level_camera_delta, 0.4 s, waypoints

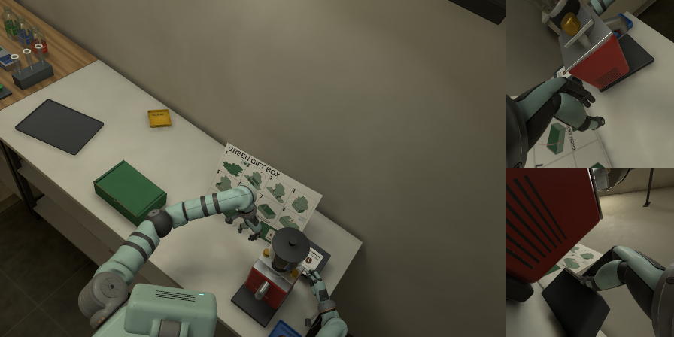R 479 1376 637, -30 46 84, -15 -89 43, 0, tips 12 35 104, 14 43 106, 4 46 105. L 225 1290 734, -23 97 8, -91 -24 34, 31, tips 13 -18 105, 18 -61 105, 4 -61 106. Base. Camera 2316, 15 77 62, 98 -19 0

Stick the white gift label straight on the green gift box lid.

R497488494500500500500t503515494i502487495m500495498 L501501501500500500501t500500500i500500501m500500500 B500500500
